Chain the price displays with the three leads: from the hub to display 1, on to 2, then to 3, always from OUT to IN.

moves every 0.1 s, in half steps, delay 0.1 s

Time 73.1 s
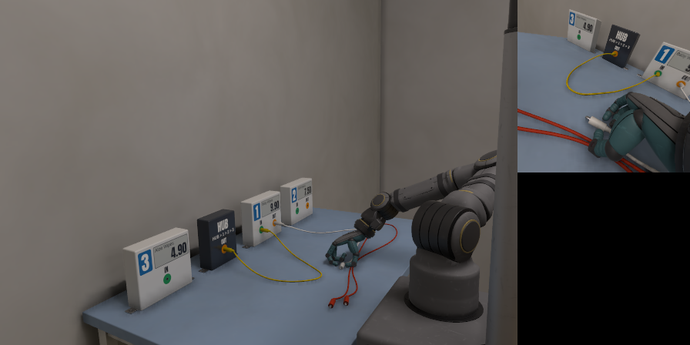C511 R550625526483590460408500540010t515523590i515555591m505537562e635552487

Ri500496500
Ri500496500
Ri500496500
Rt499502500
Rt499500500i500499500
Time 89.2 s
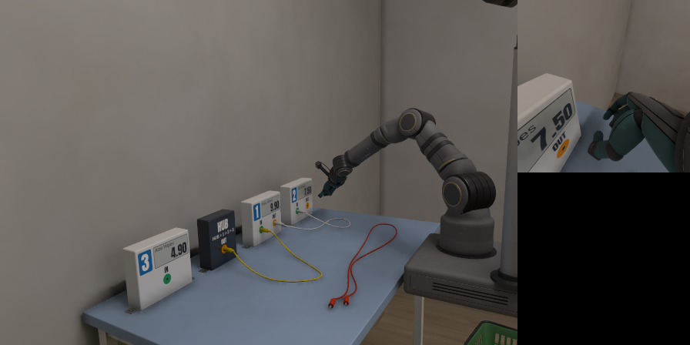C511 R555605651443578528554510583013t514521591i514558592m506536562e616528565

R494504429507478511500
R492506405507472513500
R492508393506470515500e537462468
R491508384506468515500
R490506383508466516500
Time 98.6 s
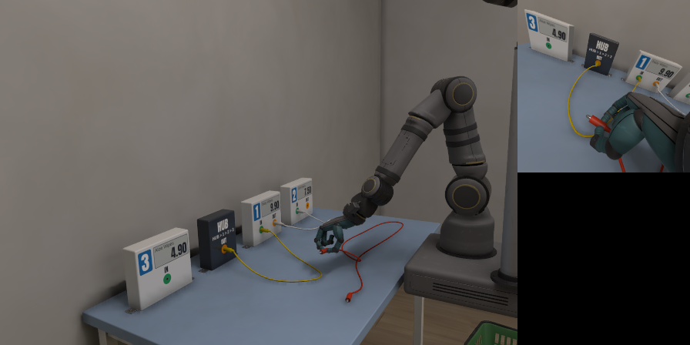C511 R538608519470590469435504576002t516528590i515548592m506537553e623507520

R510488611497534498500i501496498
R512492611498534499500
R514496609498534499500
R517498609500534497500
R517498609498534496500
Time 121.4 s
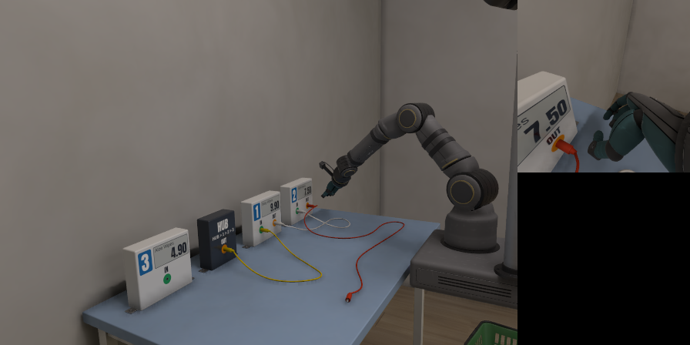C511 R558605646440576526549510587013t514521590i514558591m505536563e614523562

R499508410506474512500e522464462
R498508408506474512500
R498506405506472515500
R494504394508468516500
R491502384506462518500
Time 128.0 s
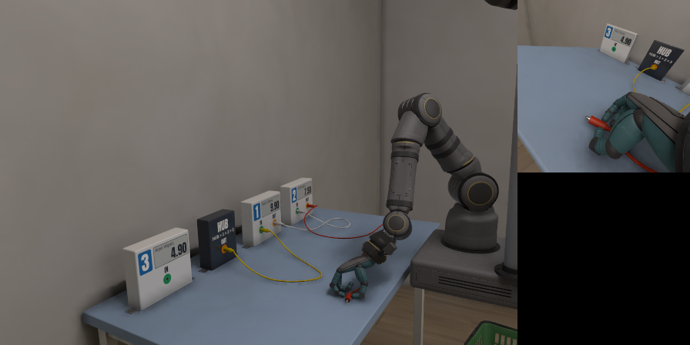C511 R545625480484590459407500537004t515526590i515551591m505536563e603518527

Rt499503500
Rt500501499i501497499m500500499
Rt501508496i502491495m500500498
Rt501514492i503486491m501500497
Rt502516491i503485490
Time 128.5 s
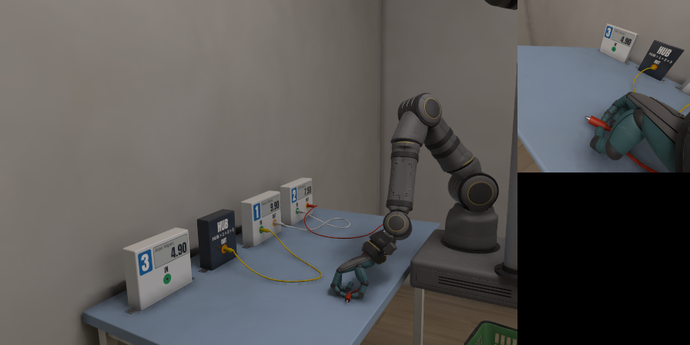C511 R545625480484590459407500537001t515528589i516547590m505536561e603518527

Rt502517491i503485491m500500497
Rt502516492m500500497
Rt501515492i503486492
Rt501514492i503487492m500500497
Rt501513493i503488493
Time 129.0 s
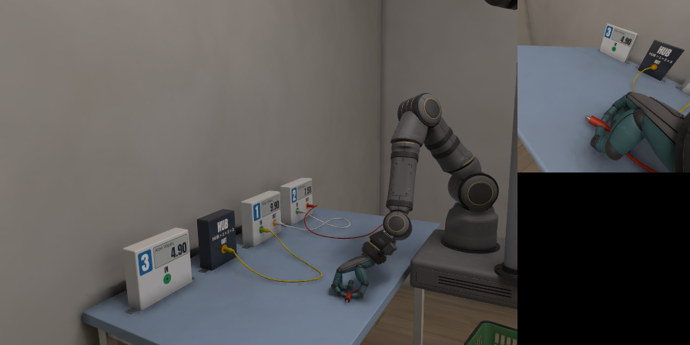C511 R545625480484590459407500537001t515528590i516547591m505536556e603518527

Rt501512494i502489494m500500497
R500498503t501511495i502490495
R500494503m500501498
R499478502t500509496i501492496
R499456502t500505498i501495498m500501499
R502434501t500503499i501497498m500501499
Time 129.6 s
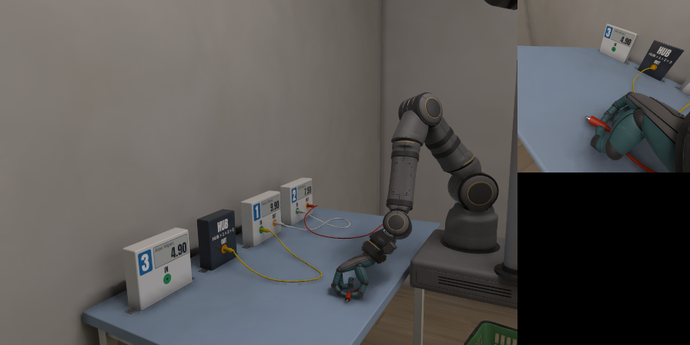C511 R545622480484590459407501537001t515528590i515547592m505537553e606516526

R502420501
R502422501
R499440502m500500501
R499462502i500496498
hold
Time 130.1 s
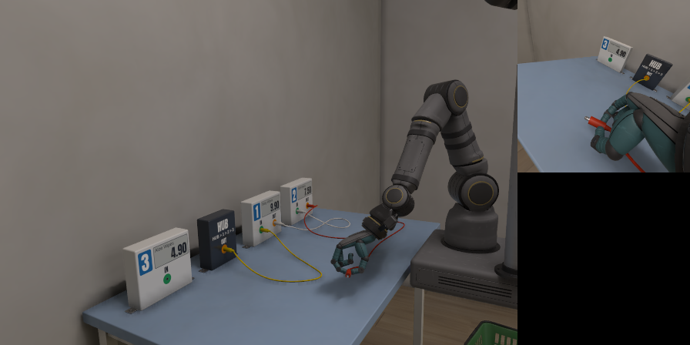C511 R545607480484590459407500537002t515528590i516548591m505538553e621509524

Rt501504498
Rm500500499
hold
Ri501495498
Rt500506498i501494498
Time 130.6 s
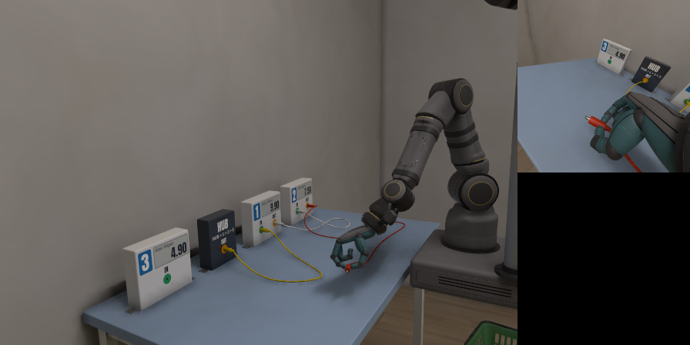C511 R545606480484590459407501537002t515528590i515548591m505538553e622509524

B500505500
B500515500
B500527500
Rt501504498i501495497 B500538500
Ri501496497 B500547501
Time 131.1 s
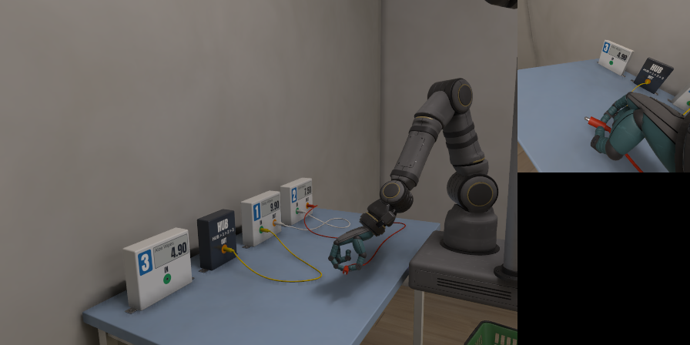C511 R541606474484590459407500537002t515528590i515547592m505538552e616509516

Rm500500501 B500555501
Ri501496498 B500562501
B500566500
Ri501495498 B500568500
B500567501
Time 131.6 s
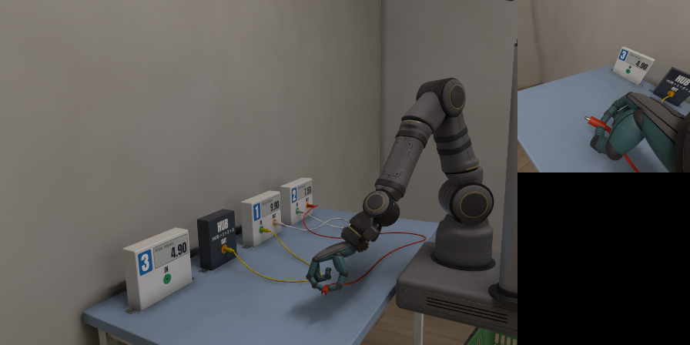C511 R521606444484590459407501537002t515528590i516548592m505538553e598509489

B501565501
Rm500500499 B501561501
B500555500
B500547500
B500538500
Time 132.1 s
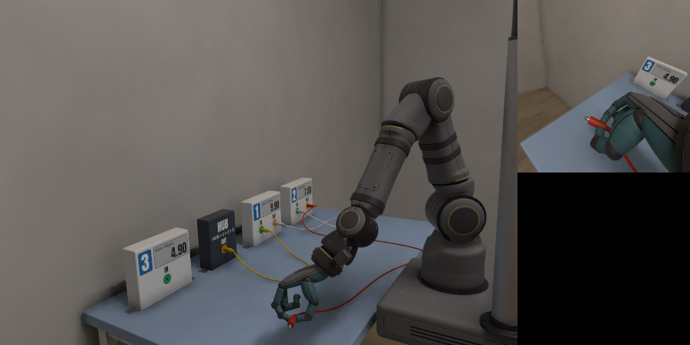C511 R504606418484590459407501536002t515528590i516547592m505538553e581509464

B500527501
B500515500
hold
hold
hold
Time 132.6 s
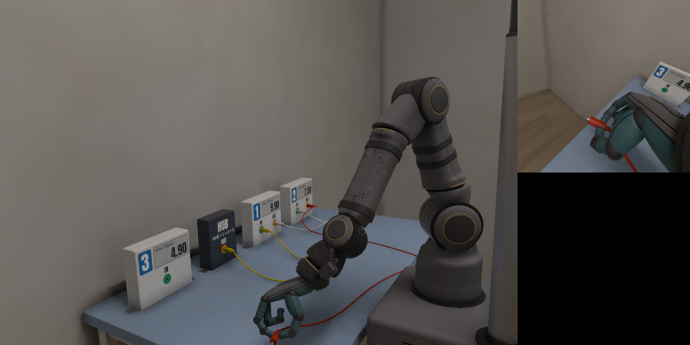C511 R500606413484590459407500536002t515528590i516547592m505538552e577509457

hold
Rt501504499m500500501
hold
hold
hold
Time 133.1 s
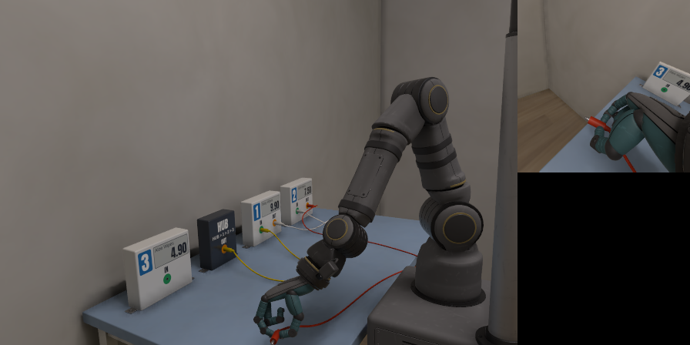C511 R500606412484590459407501536002t516527591i516547592m505538553e577509457

R497500508498504499500
R492500514498508496500
R482500526496516492500
R474500536496524489500
R466500547494532488500i500496498m500500501
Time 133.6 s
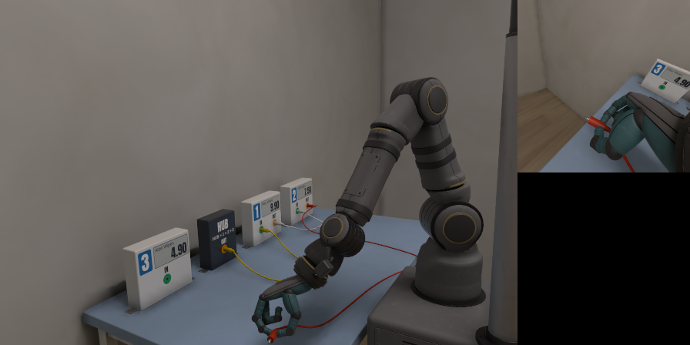C511 R498606415485590458410504542002t516527591i516547592m505538553e575509458

R462500552494538485500
R460498555491540485500
R458498556490540484500
R457498558488540486500
R457498558488540486500
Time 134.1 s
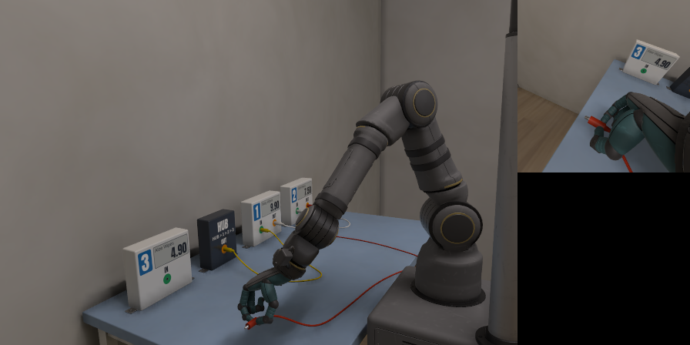C511 R488606428482589457430519569002t516527591i515547592m505538554e570511461

R460498558487540487500
R460498558487540487500
R460498558486542489500
R459498559486542489500
R460498558485540490500
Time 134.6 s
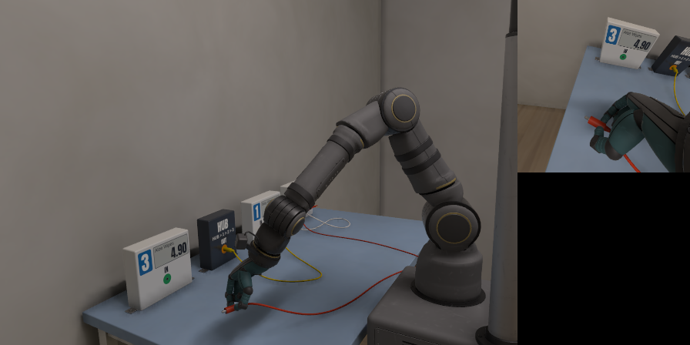C511 R479606440477586455455532583002t516527591i515547592m505538554e563515466

R459500559483540492500
R460500558484540495500
R460500558484540495500t500505498i501495497
R460500558482540496500t500506498m500500499
R460500558482540496500t500505498
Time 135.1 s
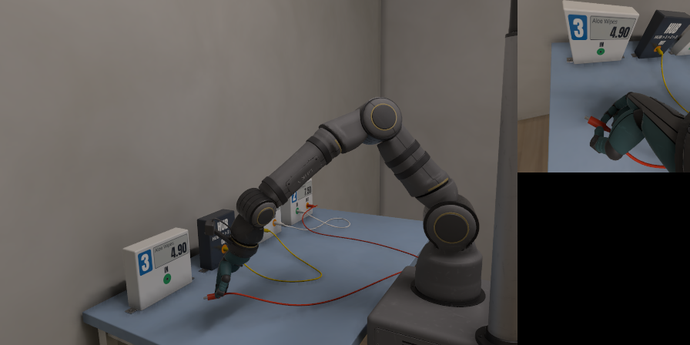C511 R469606453467582453485545588002t516527591i515547592m505538554e556520472

R461502556481540498500t501506498
R461504556483540499500t501507497i501494496m500500499
R461508556482540501500i501493496
R460510558482540504500t501508496i502492495
R460514558482538504500
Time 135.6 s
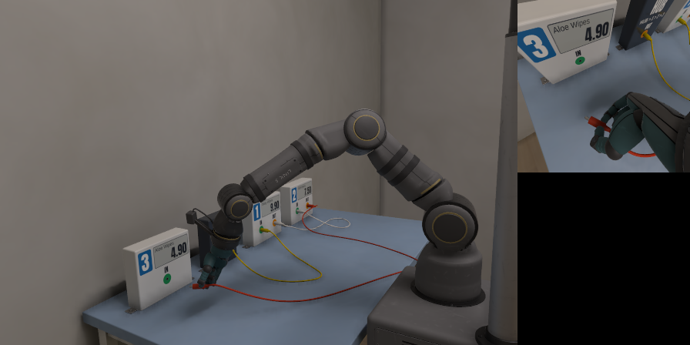C511 R458607467451574454516559579002t515528590i516547591m505538553e550527477

R460516555482538504500t501509496e476542534
R460520555482540506500i501491495e476546537
R461522556484540508500t501510496
R465522551484538508500t501509497
R468520544487532507500t502510496
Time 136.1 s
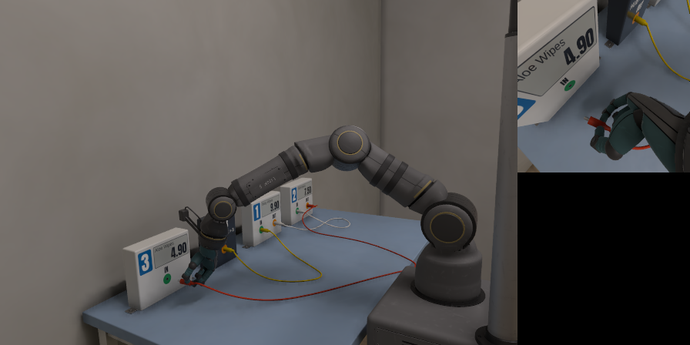C511 R449611479437567461534569564002t515528591i518547592m505538553e545537484

R477516533491524505500t502509496e486532514
R486510522493516505500t502508496e492522514
R493504512496508502500t502506497i499493496
Rt501504498i498495497
Rt500503499i498496498m500500501
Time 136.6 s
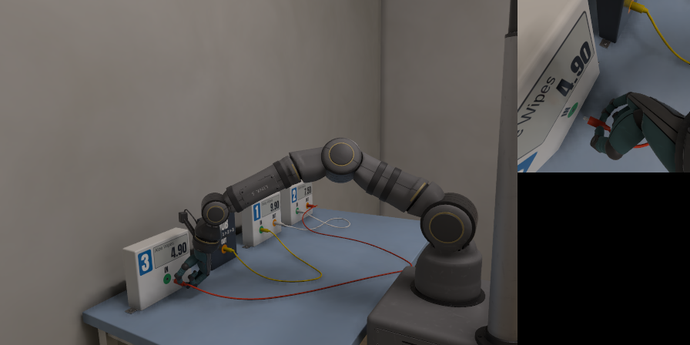C511 R444614485429563467541574553002t516528591i516547592m505538553e543542486

Rm500500502
Rt501505498
Rt501505498i501497498
hold
hold
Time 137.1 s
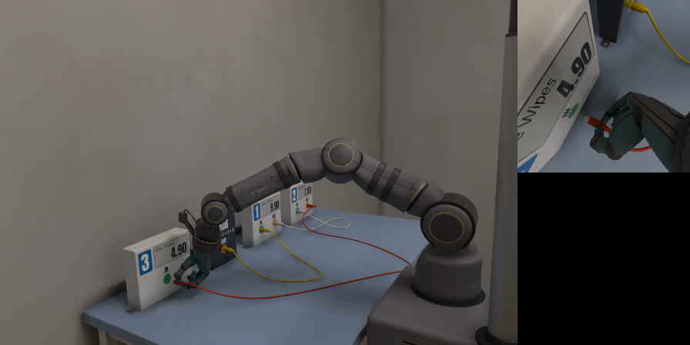C511 R444614485429563467541574553002t516527591i516547592m505538554e543542486

Ri500496498
Ri500495498
R503498500
Rm500500499
hold
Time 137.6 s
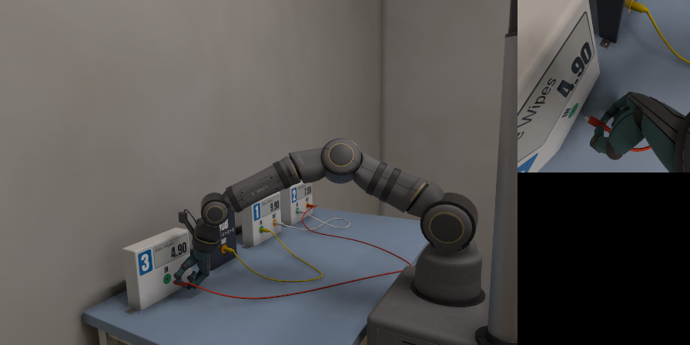C511 R444614485429563467541574553002t516527591i515547592m505538554e543541486

hold
R499500504i501496498
R495500506
R490500510m500500501
R485500513t500504498
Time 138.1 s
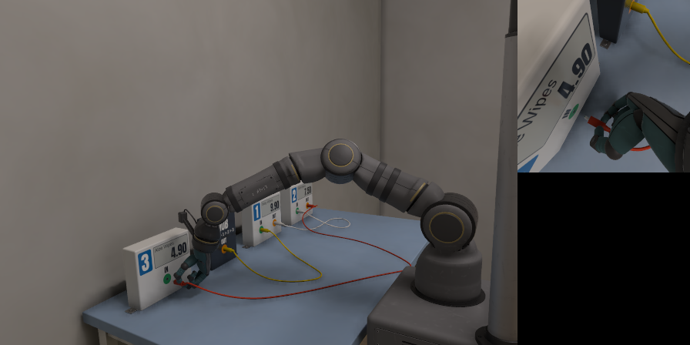C511 R444614485429563467541574553002t516527591i516547592m505538554e542543486

R485500513
R486498512
R488498509
R490498510t501505498i501495497
R491498508t501508497i501492496
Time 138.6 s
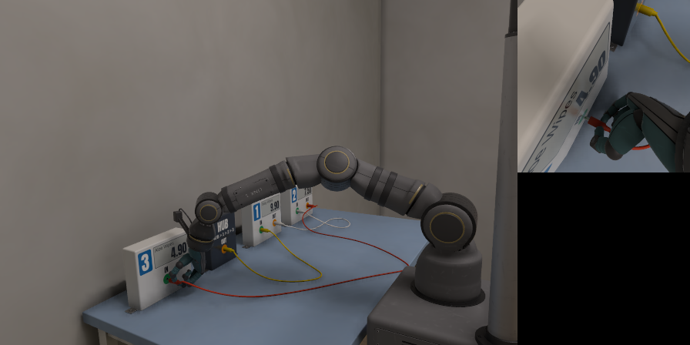C511 R440615488429563467541574553002t516527591i516547592m505538555e540547486

R491498508t501509496i501491495m500500499
R489498507500502500500t502510496i502491495
R488500509498504499500t502512495i502489494
R487498510497504498500t503513493i503488492m500500499
R486496512497504498500t503515492i501486490
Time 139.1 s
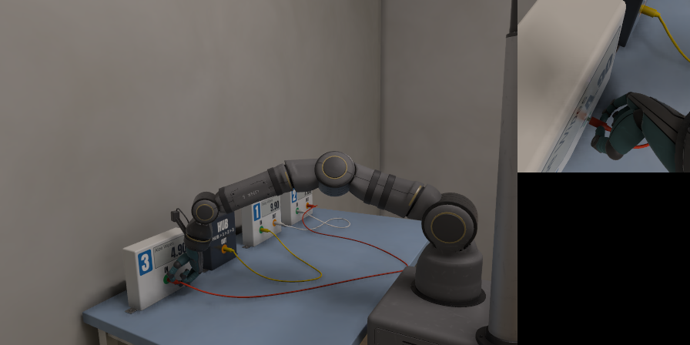C511 R438614489430563468543574552001t514529590i516547591m506538553e538550485

R486496512497504498500t504516491i502484489
R486498512498504496500t505518490i504483489
hold
R490500510498502499500
R490500510t504517490
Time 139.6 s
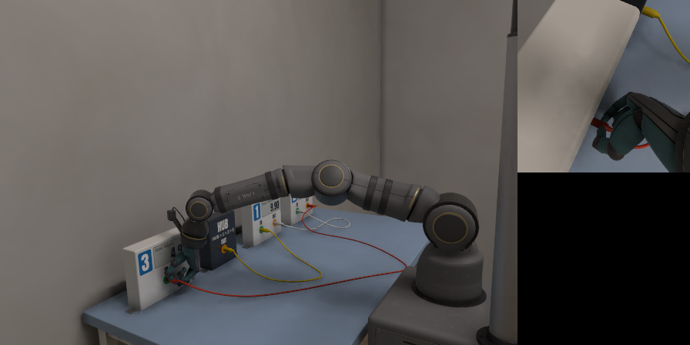C511 R437614489431565468546574550001t513529590i515547591m506538553e536554483

hold
hold
hold
R496500505
R500500503t505513494i503487492
Rt502505498i501495498
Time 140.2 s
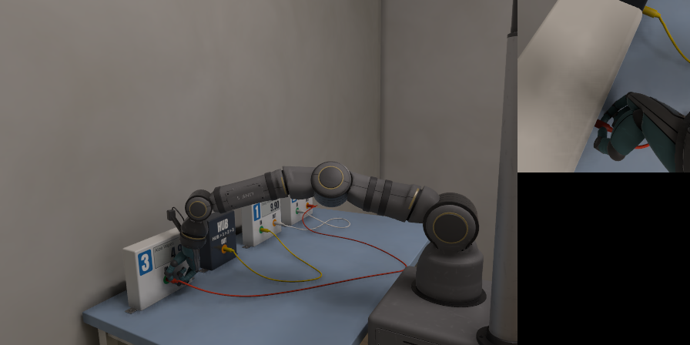C511 R437614489430564468546574549000t511529590i515547592m506538553e536554483

R500500503t500499500i500501500
hold
Rt500498500i500502500
Rt500498500i500502500
Rt500494500i499507500m500500501
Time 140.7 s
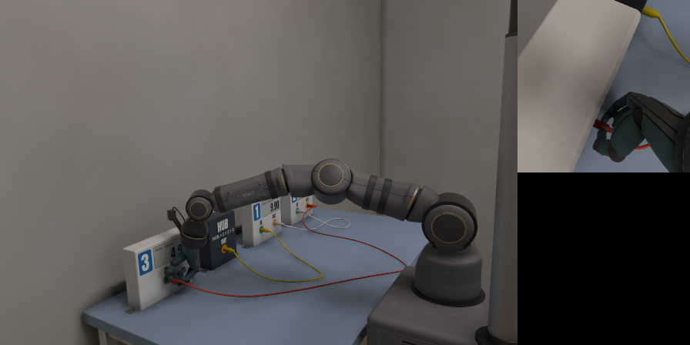C511 R437614490430564468546574549004t511527590i515549592m506538553e537553484

Rt502491501i499509499m500499505
Rt502494501i499507500m500500505
Rt502499500m500500505
Rt502502500m500500505
R503496502
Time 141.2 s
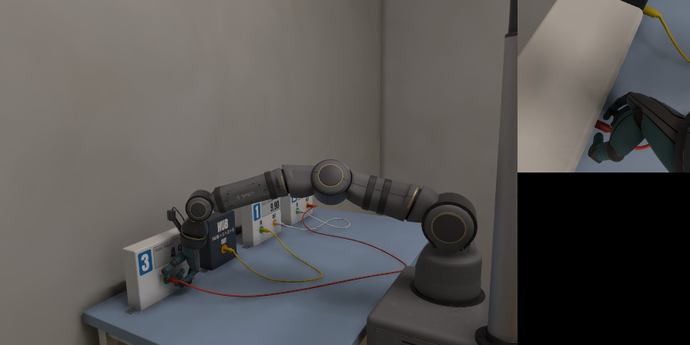C511 R437614490430564468546574549014t513520590i514558592m506537559e537553484

R506492505
R509484507504502501500m500500501
R515480507510502500500
R520476498520504500500m500500501
R523476490527504501500
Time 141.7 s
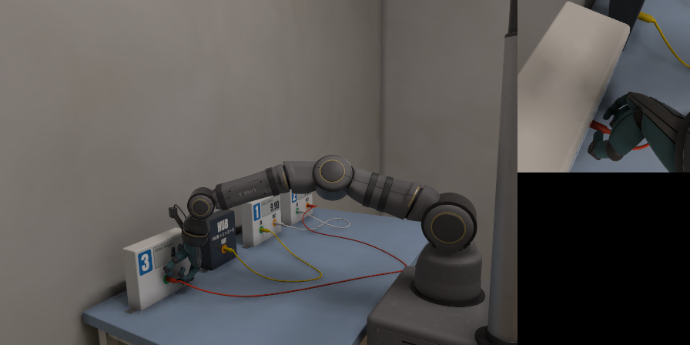C511 R439612491430565471546572552013t514521591i514558592m506537562e539548484

R524476483534506502500
R523476480537506501500
R522478479537506501500
R519478482536506500500
R515484487528504499500
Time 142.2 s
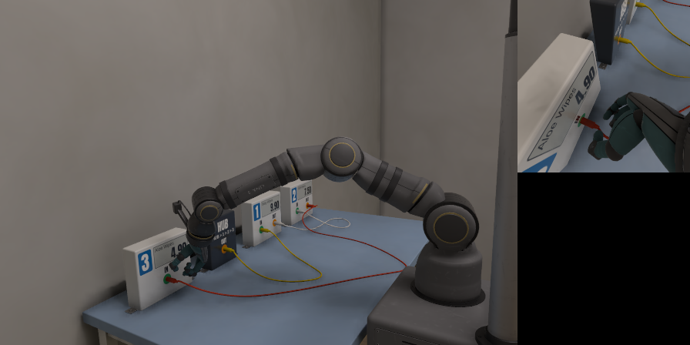C511 R444606487428569495548554569013t514521591i514558592m505537562e541537475

R510488490520502500500
R507494498
R503496500504502501500
hold
hold
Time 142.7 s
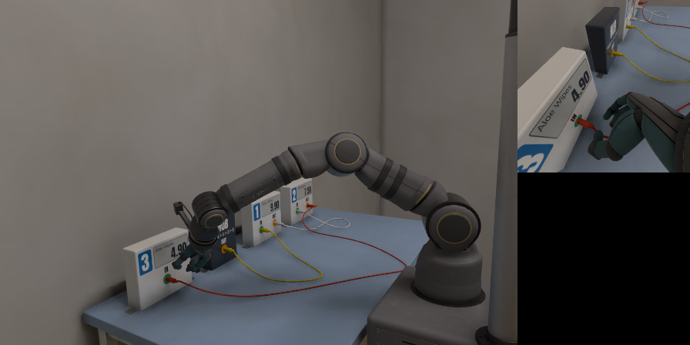C511 R446605486428569503549548573013t514521591i514558592m505537562e542536471

hold
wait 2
R506494499503500500500t499494500i499505500
R511486496507502501500t499491500i499508499
R516472490516504502500
R522460484523506503500i500504500
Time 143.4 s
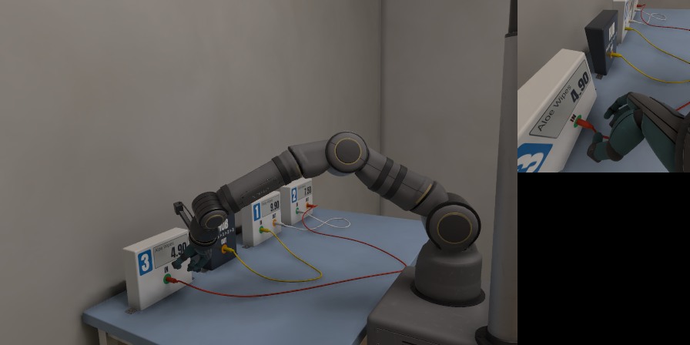C511 R447603485428569507550545574024t513514591i513564591m505537562e542534470

R530448478530506503500t500499500i500501500
R535442474533508503500
R535444474533508503500
R530450478530508503500
R521464486524506501500
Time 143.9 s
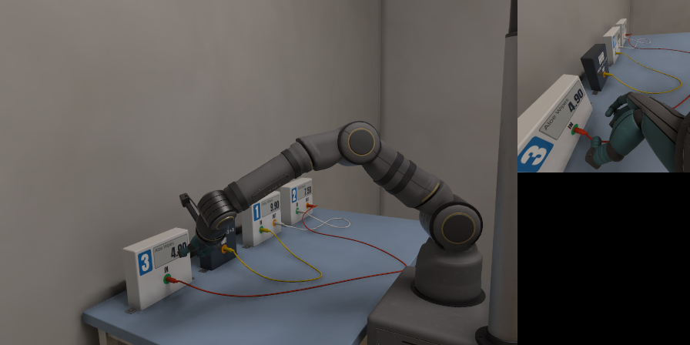C511 R454591480427563526553528580025t513513591i513566591m505537562e547528461

R515476491514504501500
R507488498507502501500
R504494501
hold
hold
